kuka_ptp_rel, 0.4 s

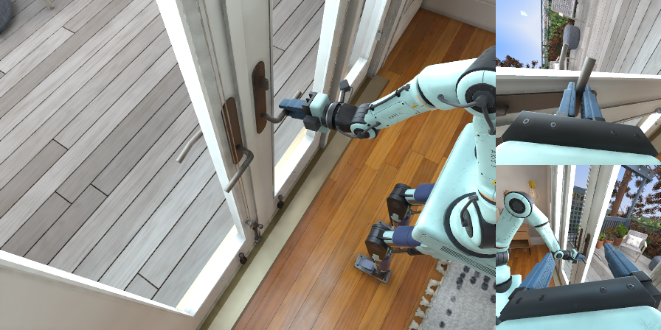R joints 1 -29 -25 113 59 87 58, 219 -226 1269, 44 89 -7, 85 -39 35, 94. L joints -56 32 -49 130 18 -44 84, 481 119 966, 93 5 -36, -36 -1 -93, 15. Torso joints 304. Camera 206 609 1738, 31 -34 -89, -83 -56 -7

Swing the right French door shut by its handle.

L: PTP_REL {A1 -0.01, A2 -0.05, A3 0.00, A4 0.00, A5 0.03, A6 0.04, A7 0.03}
L: GRIP(38.2)
